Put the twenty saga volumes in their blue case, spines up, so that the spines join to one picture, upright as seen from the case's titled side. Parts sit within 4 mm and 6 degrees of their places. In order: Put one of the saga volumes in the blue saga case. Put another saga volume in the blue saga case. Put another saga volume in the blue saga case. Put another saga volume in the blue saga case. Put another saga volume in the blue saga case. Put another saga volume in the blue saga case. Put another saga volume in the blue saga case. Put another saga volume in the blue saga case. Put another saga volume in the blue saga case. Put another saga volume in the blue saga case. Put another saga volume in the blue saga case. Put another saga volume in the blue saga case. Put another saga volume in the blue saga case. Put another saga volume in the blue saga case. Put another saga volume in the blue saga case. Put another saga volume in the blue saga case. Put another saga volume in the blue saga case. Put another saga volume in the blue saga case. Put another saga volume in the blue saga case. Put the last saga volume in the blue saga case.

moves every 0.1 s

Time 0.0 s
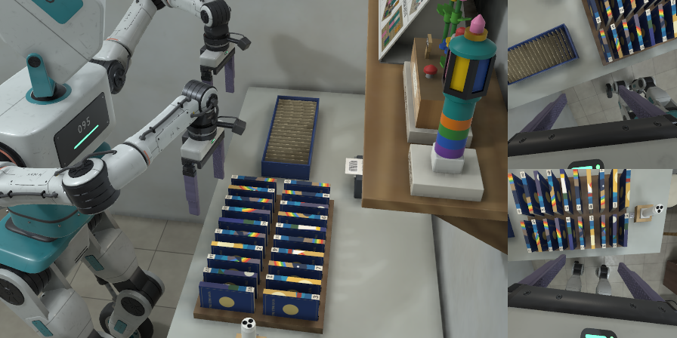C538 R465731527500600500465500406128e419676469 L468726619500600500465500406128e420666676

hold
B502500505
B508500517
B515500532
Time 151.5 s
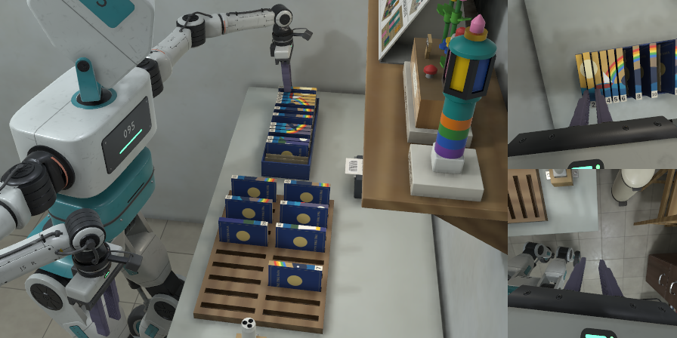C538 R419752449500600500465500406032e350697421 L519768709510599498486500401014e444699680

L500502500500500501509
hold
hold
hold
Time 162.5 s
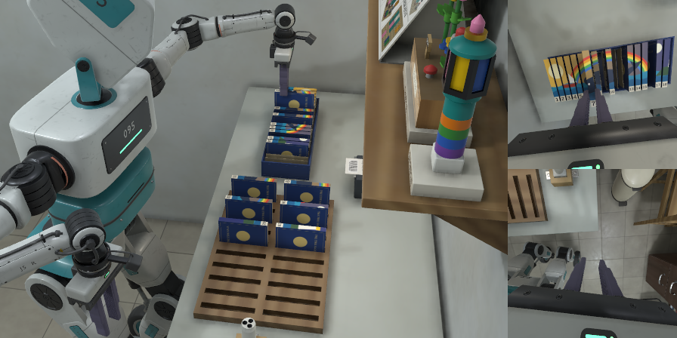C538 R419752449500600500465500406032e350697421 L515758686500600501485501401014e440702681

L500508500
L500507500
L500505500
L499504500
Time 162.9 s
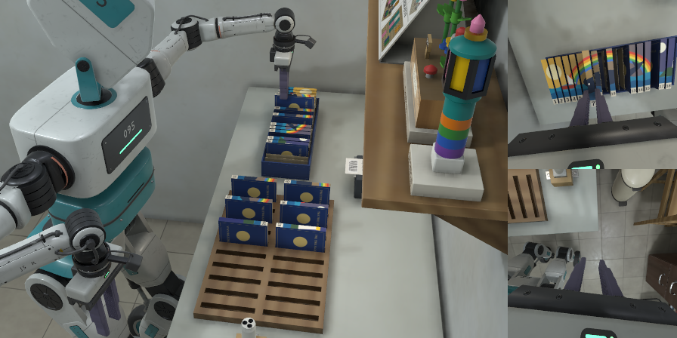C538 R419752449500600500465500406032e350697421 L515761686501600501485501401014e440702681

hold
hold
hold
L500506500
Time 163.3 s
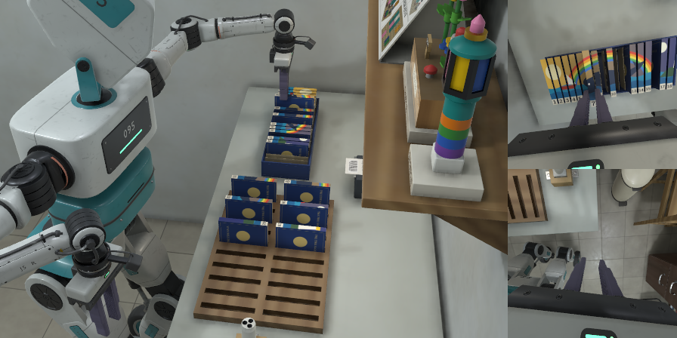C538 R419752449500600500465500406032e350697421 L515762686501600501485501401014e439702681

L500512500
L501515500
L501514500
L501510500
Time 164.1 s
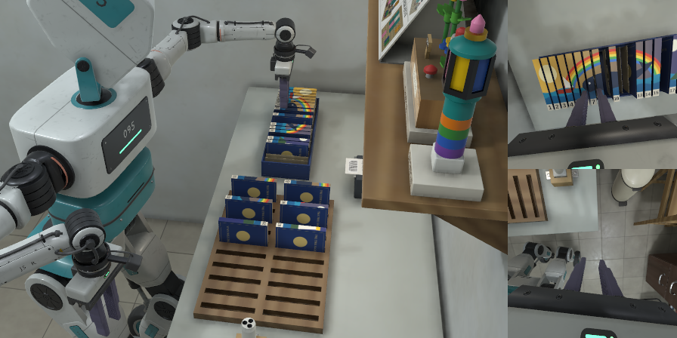C538 R418752449500600500465500406032e350697420 L515769686500600501485501401023e440702681

hold
hold
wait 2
L500498500
L500491501
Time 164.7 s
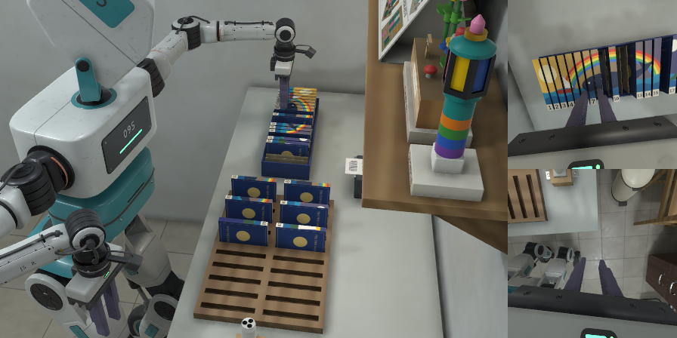C538 R418752449500600500465500406032e350697421 L515769686500600501485501401023e440702681

L501480504500500500509
L502464508
L503452511
L503456513499499500500
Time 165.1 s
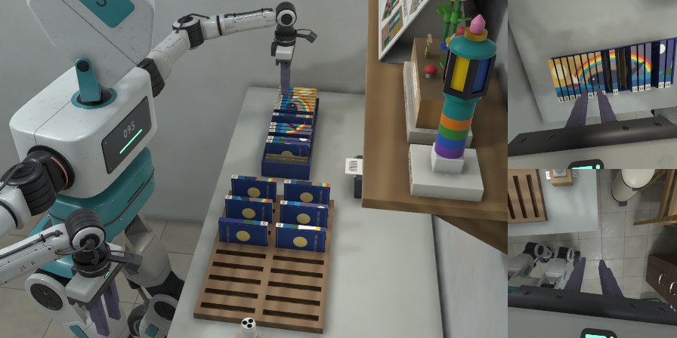C538 R418752449500600500465500406032e350697420 L516754689501600501485501401023e442701680

L502469512
L502484509500500501500
L502495506
hold
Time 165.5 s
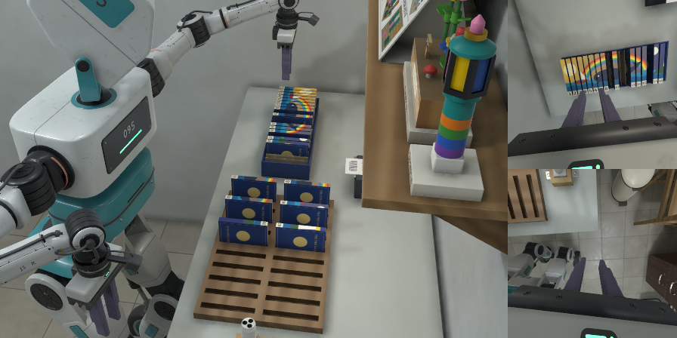C538 R419752449500600500465500406032e350697421 L517746693500600500485500401032e446698679

hold
L500500500
hold
hold
B500500505
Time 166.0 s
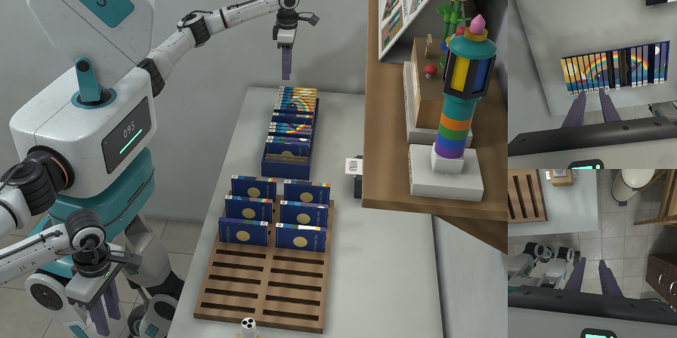C538 R419752449500600500465500406032e350697420 L517746694500600500485500401032e446698679

B500500513
B500500523
L499500501 B500500532
R501500500 B500500540
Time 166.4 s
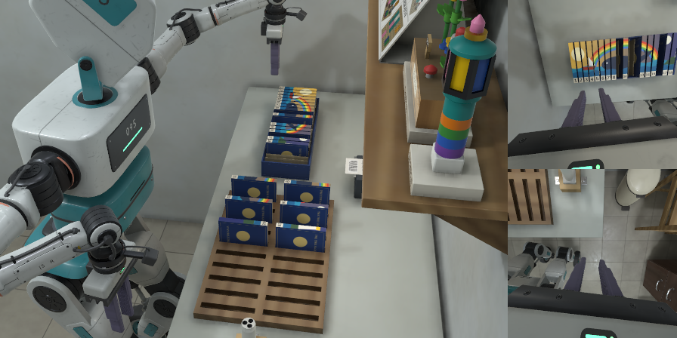C538 R427752452500600500472500404032e359697418 L505746703500600500493500400032e438698683

B500500548
B500500556
R500500501 L499500501 B500500563
B500500568
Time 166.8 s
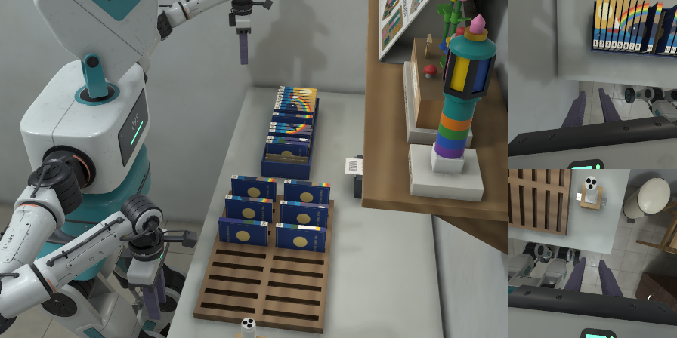C538 R444752461500600500490500401032e382697416 L477746722500600500511500401032e415699690

B500500572
B500500576
B500500579
B500500581
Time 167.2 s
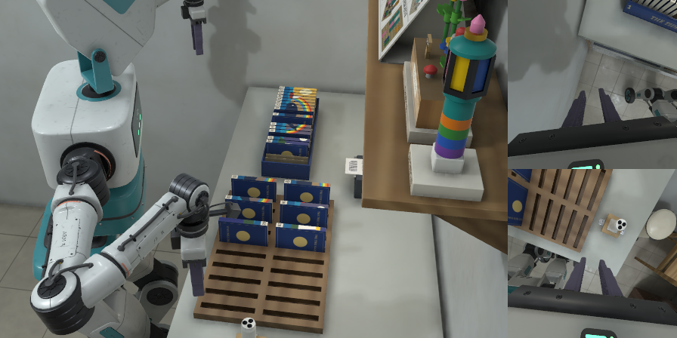C538 R465752477500600500513500401032e414697419 L435746739500600500534500406032e384699693

L499500500 B500500581
B500500580
B500500578
B500500575
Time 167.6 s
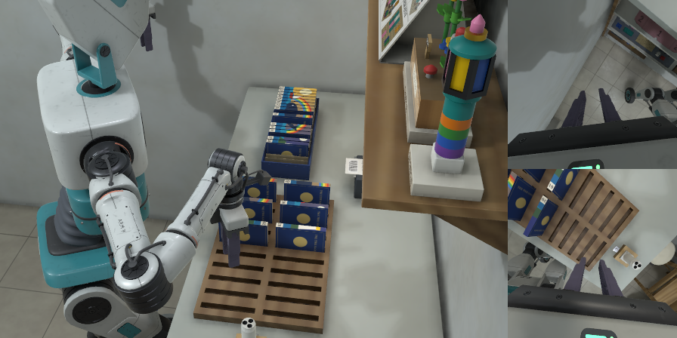C538 R481752498500600500537500407032e446697429 L389746745500600500555500417032e350699688

B500500571
B500500566
L501500500 B500500561
B500500554
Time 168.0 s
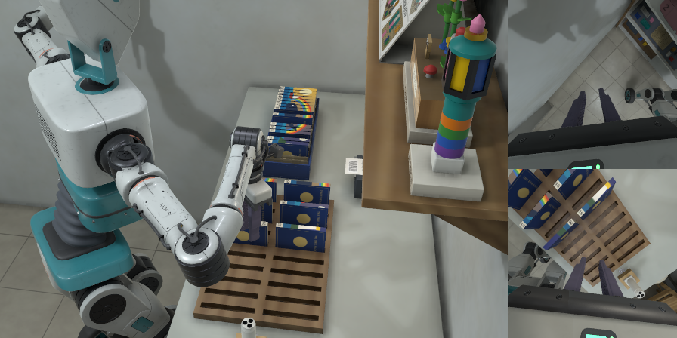C538 R490752518500600500554500416032e470697444 L352746742500600500571500429032e324699678

B500500546
B500500537
L501500500 B500500529
R500500499 B500500520
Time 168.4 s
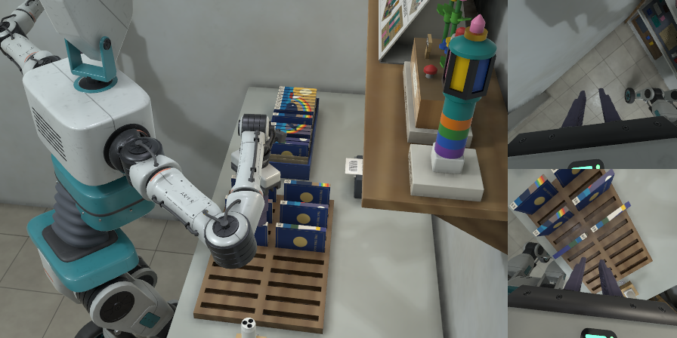C538 R493752529500600500563500422032e483697455 L332746738500600500578500437032e309699670

L501500500 B500500510
L502500501
hold
L500500500
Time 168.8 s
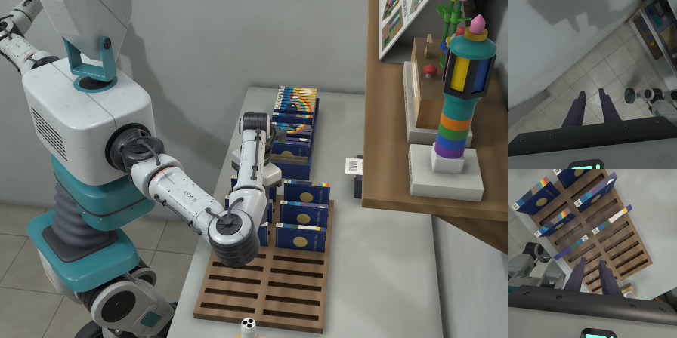C538 R494752530500600500564500423032e484697456 L331746737500600500578500438032e308698669

hold
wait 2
R500500501500495500500
R500500503500488500500
R500500505500478500500
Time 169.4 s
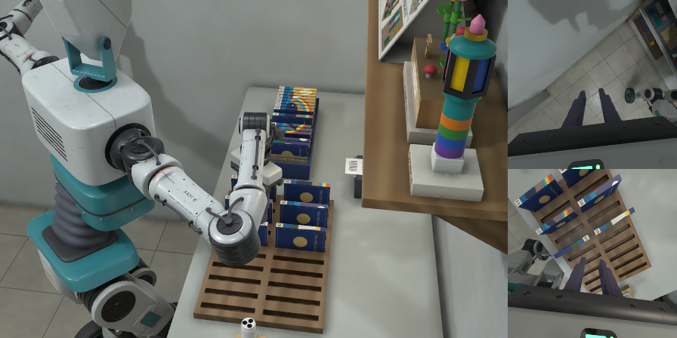C538 R494752530500600500570500428032e485697457 L331746737500600500578500438032e308698669

R500500507500468500500
R500500509500458500500
R500500511500451500500
R499500512500448500500
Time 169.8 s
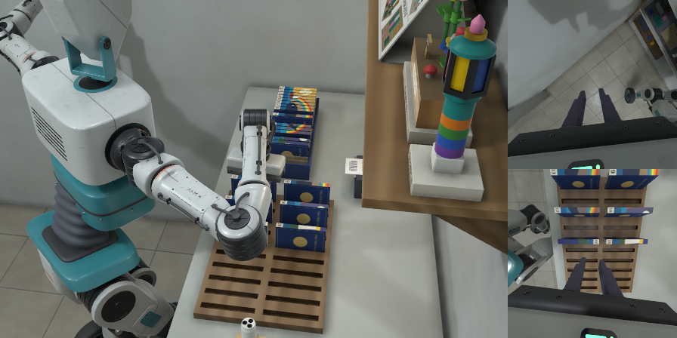C538 R493752534500600500598500480032e488697460 L331746737500600500578500438032e308698669

R499501511500448500500
R500504511500448500500
R500508511500448500500
R500515511500448500500
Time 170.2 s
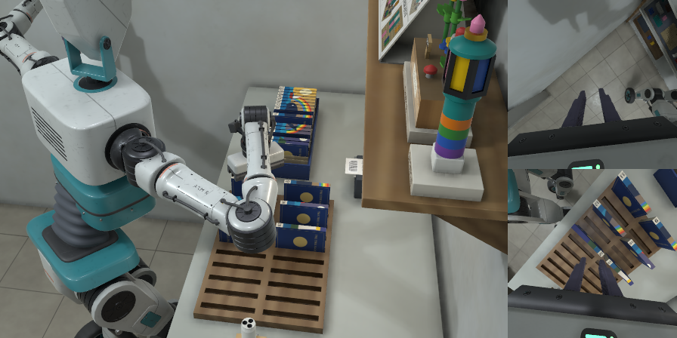C538 R493754539500600500583500555032e493697465 L331746737500600500578500438032e308698669

R500521511501449500500
R499525510501454500500e506502506
R499524508500462500500e506502507
R500518506500473500500e505502505
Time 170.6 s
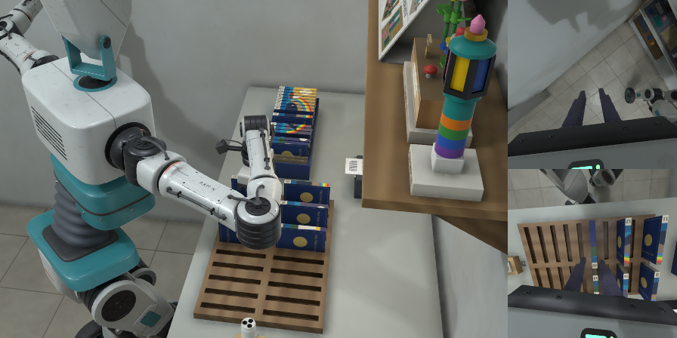C538 R493764543500600499530501596032e496698469 L331746737500600500578500438032e308698668

R500511504501484500500e502501502
R500504502501493499500
hold
R500500500500500500500
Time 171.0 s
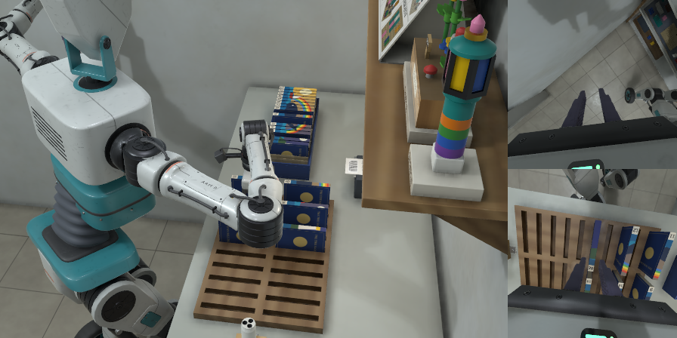C538 R493767545500600500515500599032e496698469 L331746737500600500578500438032e308698668

hold
R500501499
R500507499
R499513499
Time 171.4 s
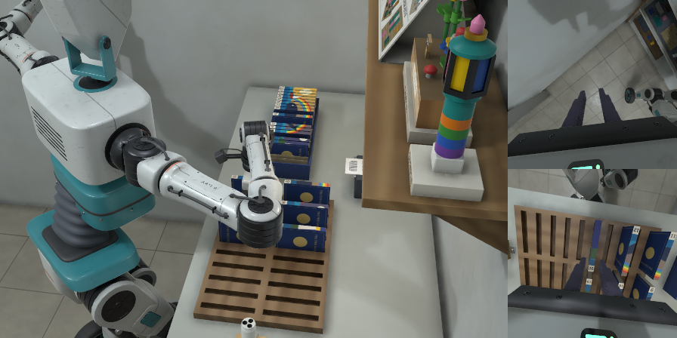C538 R493768544500600500515500599032e496699469 L331746737500600500578500438032e308698668

R499515500
R500513501
R500509500
R500505500
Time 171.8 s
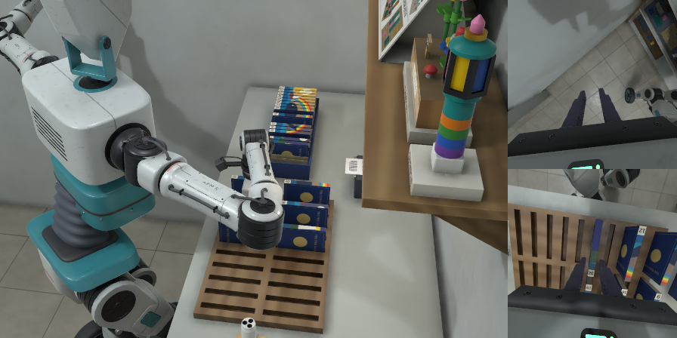C538 R493773544500600500515500599032e496700470 L331746737500600500578500438032e308698668

hold
hold
R500500500500500500468
hold
hold
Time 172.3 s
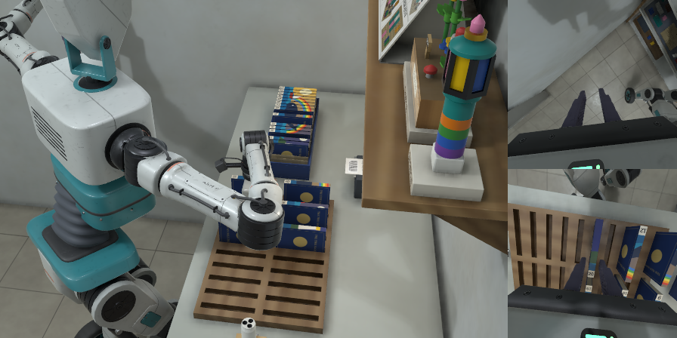C538 R493774544500600500515500599029e496700470 L331746737500600500578500438032e308698668

hold
hold
hold
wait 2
R500490500 L504500495500501500500
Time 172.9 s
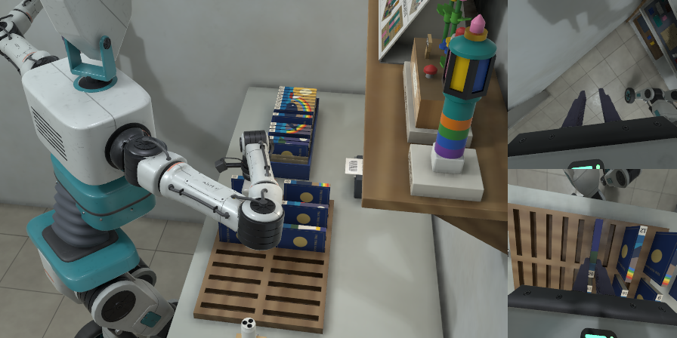C538 R493774544500600500515500599014e496700470 L331746737500600500578500438032e308698668

R500478500 L510500489500502500500
R500461500 L519500480501504499500
R500447501500501500500 L527500471501506498500
R500444505500506500500 L536500462501507498500
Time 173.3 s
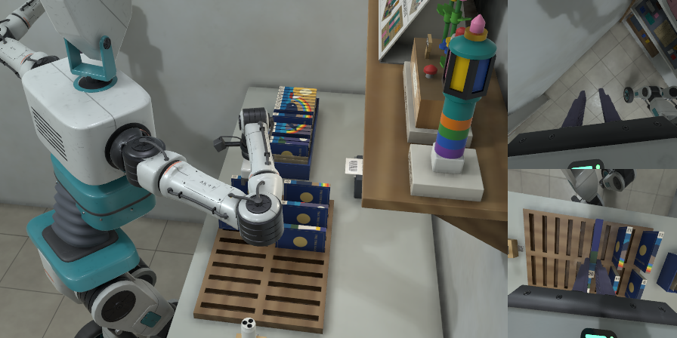C538 R493755545500600500517500599014e496697469 L341746727501600502574500432032e304700665

R501451511500512501500 L542500456501508498500
R504468520500522501500e516487526 L545500452501510498500e493509493
R505484529500532500500 L546500451501510498500
R506494537500541500500 L546500452501509497500
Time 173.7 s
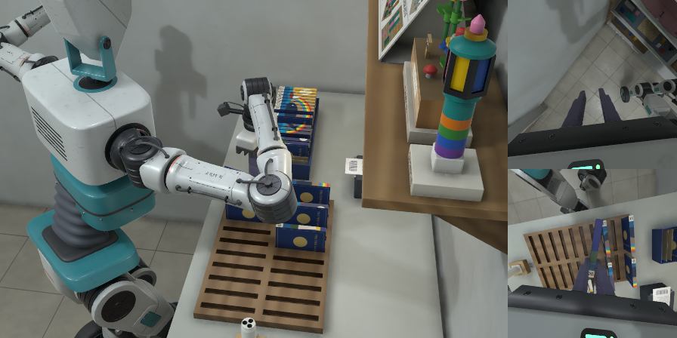C538 R494743555500600500552500585014e503692480 L360746707503600505564502423032e300703661

R507498542500546500500 L546500451500509497500
R507500544500549500500 L546499450500510497500
R507500545501550500500e511491542 L547500450500510497500
R507500545501550500500e508491540 L547500449500510497500
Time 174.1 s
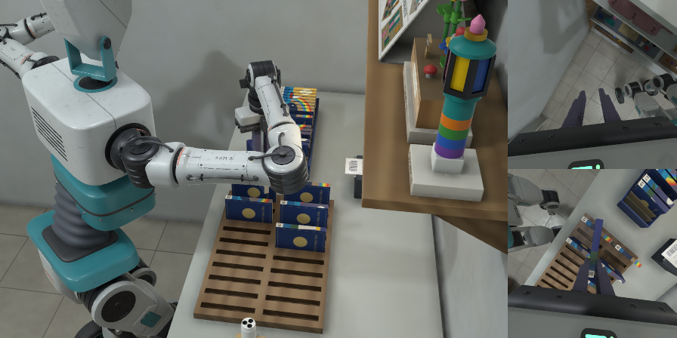C538 R497743574500600500596500528014e509689499 L380746685508600506552501415032e303701665

R508499544501549499500e505491540 L547500449500509497500
R508500544501549499500e503493540 L548499449500509497500
R507500544501550500500e501495540 L548499448500510497500
R507500544501550500500e498493541 L547500448500510497500
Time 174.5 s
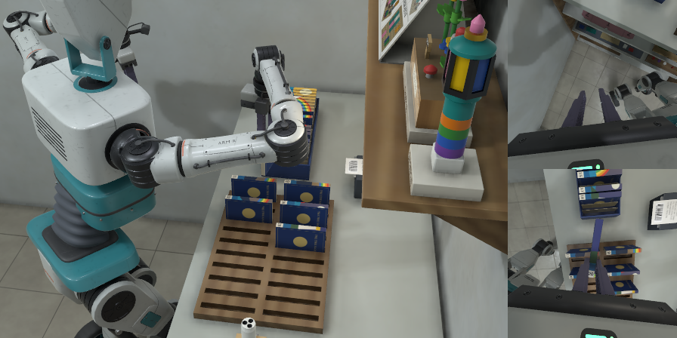C538 R501743593500600499589500455014e511686517 L400745663512599507540502408032e318693675

R507500544501549500500 L547500447499510497500
R507499544501549500500 L548500447499510497500e566470519
R508499543501549499500 L548499446500509496500
R508500542501548499500 L548499446500509496500
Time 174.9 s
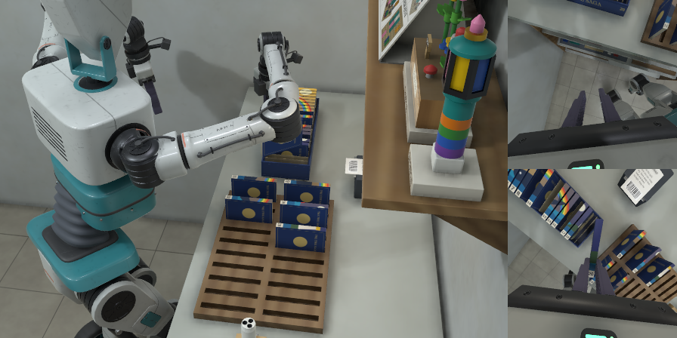C538 R504743612500600499536499407014e508684536 L420745641516598506527501404032e346681684

R506500539501544499500 L548499445499510497500
R505501531501535499500 L549500445499510497500e579481486
R504503522502526499500 L549499444499509496500e575484477
R503511513502515500500 L548499443500509496500e571489471
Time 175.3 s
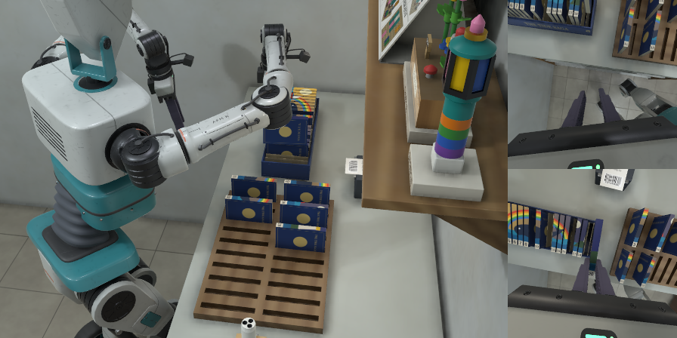C538 R505744625500600500489500401014e503684549 L440745617520598504513501401032e381672678

R501519506501506500500 L548500443500510496500e565493466
R501526501500502500500 L548505443499510496500e560498461
R500528500 L548511442499510496500e556505458
R500522500 L548521442499510496500e553514454
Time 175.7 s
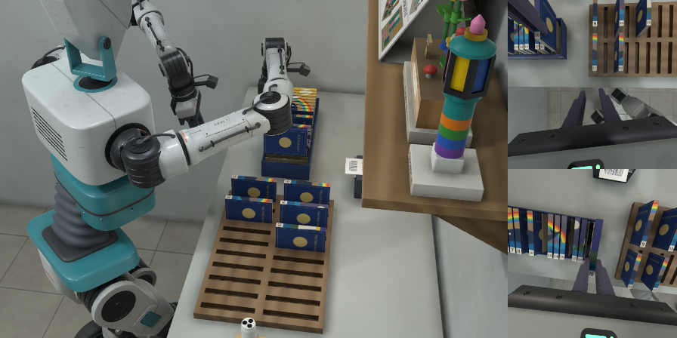C538 R506755625500600500486500401014e503689550 L461749593525597500498501400032e408671662

R500514499 L547531443499509497500e547520454
R500506500 L541535449499508497500e539523455
L535534457499507496500e529523462
L525526470499505497500
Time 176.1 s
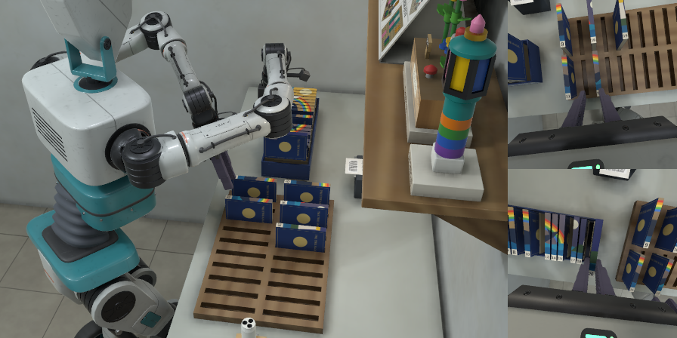C538 R506758625500600501486501401014e503691550 L476763573527596497487500401032e425681643

L516516481499503498500
L508508491500502498500
hold
hold
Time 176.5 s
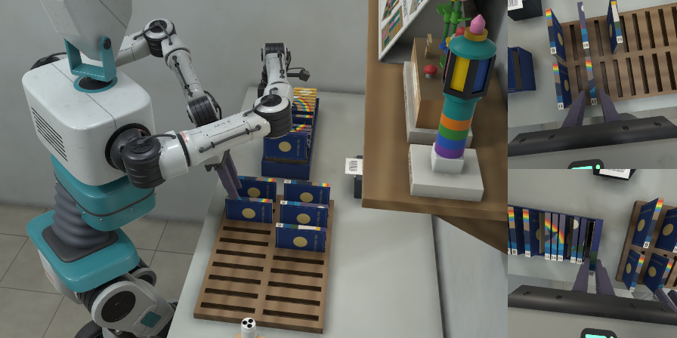C538 R506758625500600500486500401014e503691550 L479766569528596496485500401032e428684638

hold
R501502499 L502505500
R501504499 L502511499499500500500
R501507499 L502513499
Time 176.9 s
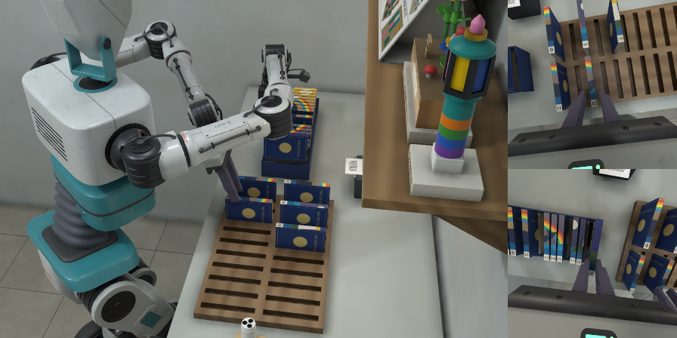C538 R506759625500600501486501401014e504691550 L480769569528596495485500401032e428685638

R500508500 L501511500
R500508500e500500500 L500507499
R500507500 L500504500500499500468
R500505500 L500502500
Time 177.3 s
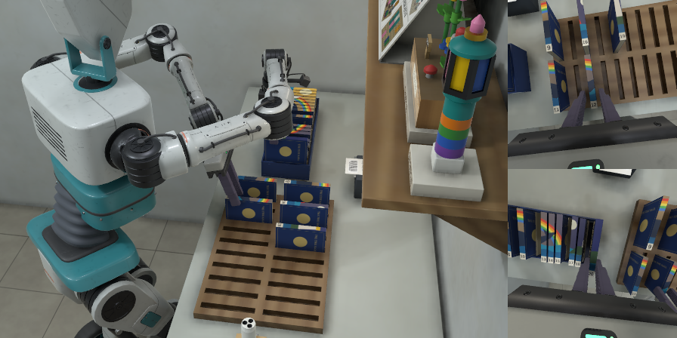C538 R506762625501600500486501401014e504692550 L480772569529596495486499401032e429687637

R500504500
hold
R499500500
R499500500
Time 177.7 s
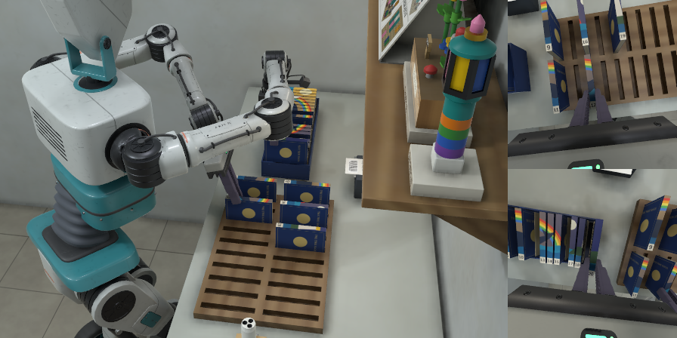C538 R506763625501600500485501401014e504692550 L480772569529596495486500401014e429687637

hold
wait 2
R500508500
R500517500
R500520500
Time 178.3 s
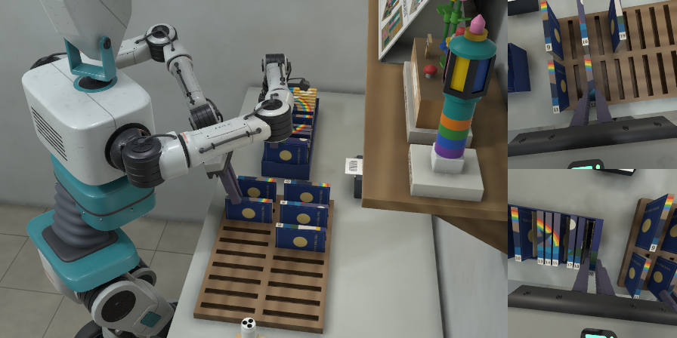C538 R506767625500600500486500401014e504694550 L480772569529596496486500401014e429687637

R500518500
R500513500
R500507500500500500510
R500502500500500500509
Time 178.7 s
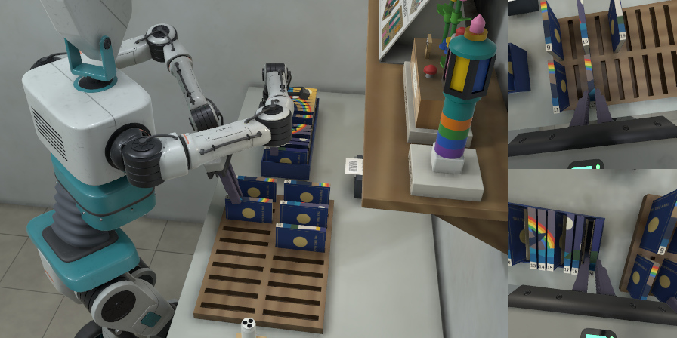C538 R506773625500600500486500401014e504698550 L480772569528596496486500401014e429687637

hold
R500500500
hold
hold
R501499500
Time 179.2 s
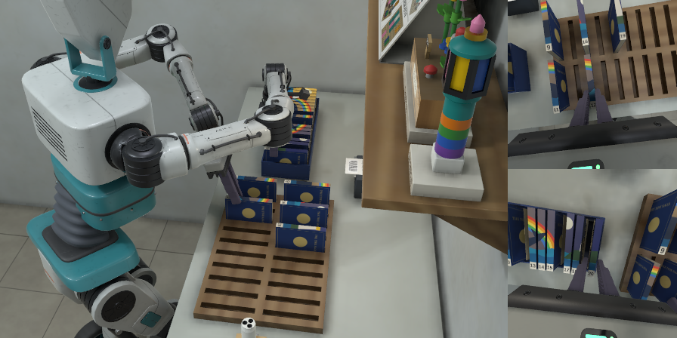C538 R506773625500600500486500401023e504698550 L480772569528596496486500401014e429687637

R502491499
R503479497500498500500
R509461490500494500500
R516447483500490500509e505471485
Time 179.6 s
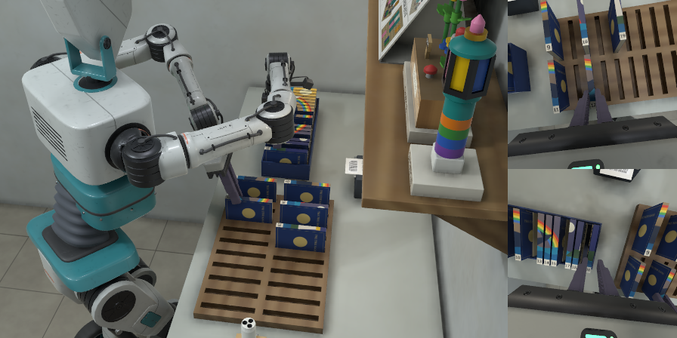C538 R509761622500600501492501400023e505694548 L480772569528596495486499401014e429687637

R525444475500484500500
R532451467499479500500
R537467462499476500500
R539484461499475500500
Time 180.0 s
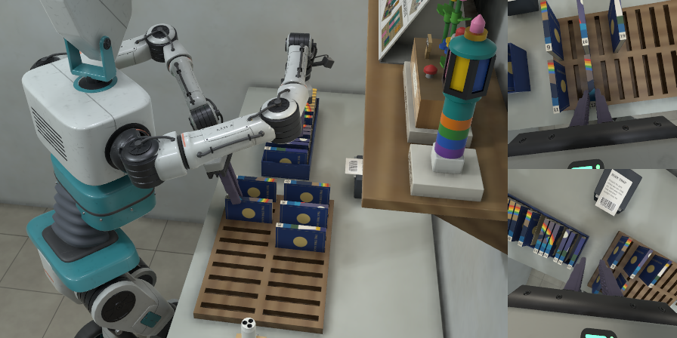C538 R524743608500600501523500403032e508684536 L480772569528596495486499401014e429687637

R539495460499475500500
R538499461499475500500e505502473
R533500466500478500500e503499476
R528500471500481500500
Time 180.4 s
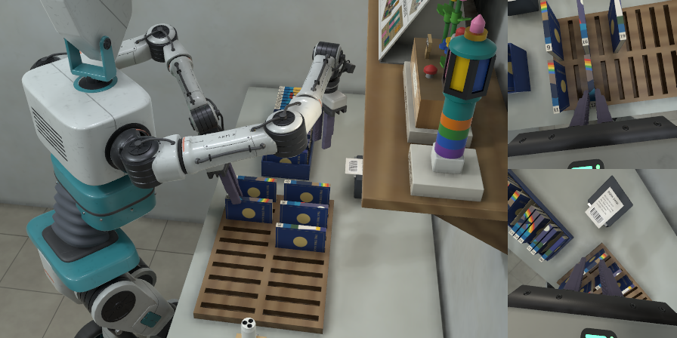C538 R539742592500600501555501416032e510685524 L480772569528596495486499401014e429687637

R520501480499487500500
R512501488499492500500
R505500495
R502500498500499499500
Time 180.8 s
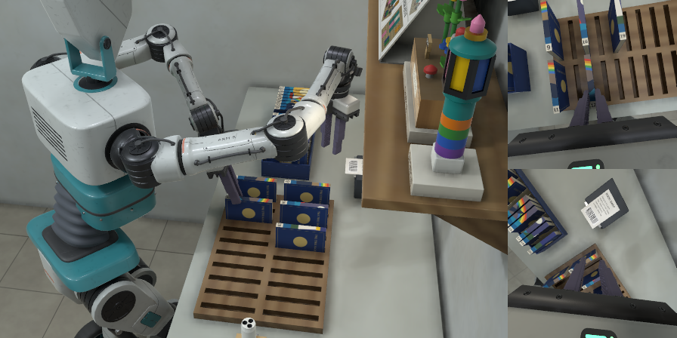C538 R544742587500600500564500423032e510685521 L480772569528596496486500401014e429687637

R500500500
hold
R499500500500501500500 L500498500
R496500497500504500500 L500490500
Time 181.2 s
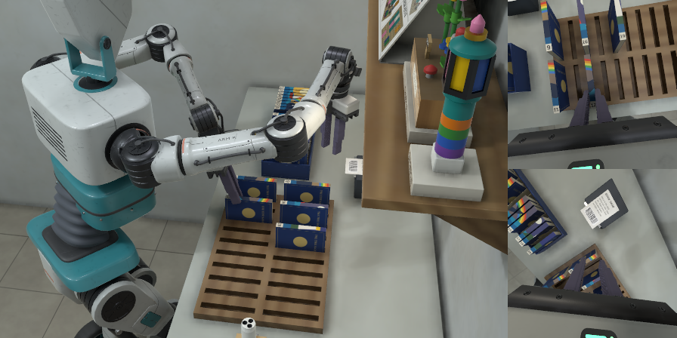C538 R543742587500600500563500422032e511685520 L480771569528596496486500401014e429687637

R490500492500508500500 L500479500
R481503484500516500500 L500462500e495479502
R473509476500524500500 L500447501e492471503
R465522469500532500500 L502443506
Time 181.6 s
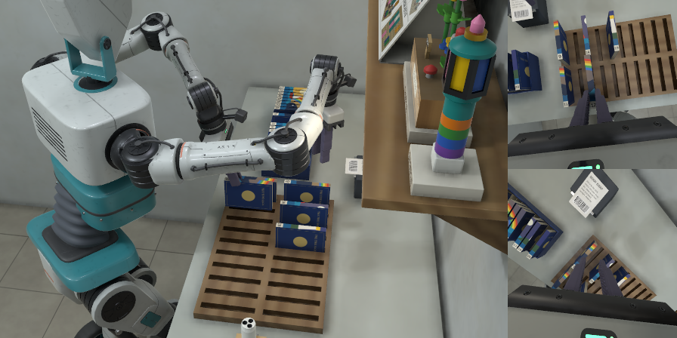C538 R534745579501600500538500408032e511687510 L480753569529596495486499401014e427679638

R460535465500536501500 L505450514
R462544467500534501500e493514460 L510468526
R468544473500528501500 L513484538
R477534481500520501500 L517494548
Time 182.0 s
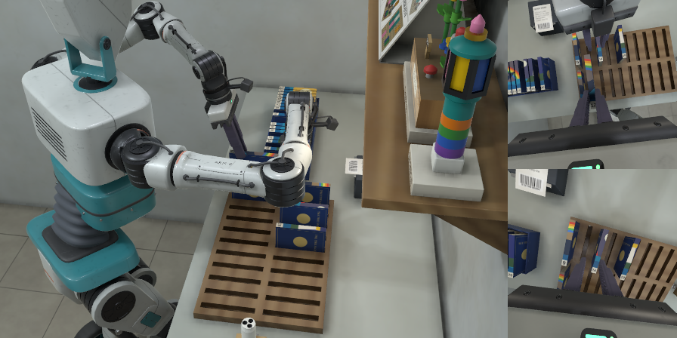C538 R519763566501600500493500400032e508693493 L484741583528596495486499401014e422674645

R486521488500512502500 L520499555
R493510495500506501500 L520501558e484506526
L520500559501500499500
L520499558
